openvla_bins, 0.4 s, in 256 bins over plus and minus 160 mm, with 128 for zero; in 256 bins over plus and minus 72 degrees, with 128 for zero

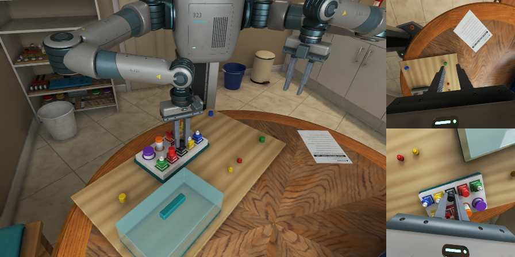R -41 48 806, -4 79 62, -92 21 -33, 20. L 349 -139 803, -3 79 61, 76 42 -50, 36. Camera 1382, 3 -79 -61

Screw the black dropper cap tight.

128 128 129 126 188 175 20 128 128 128 128 128 128 72
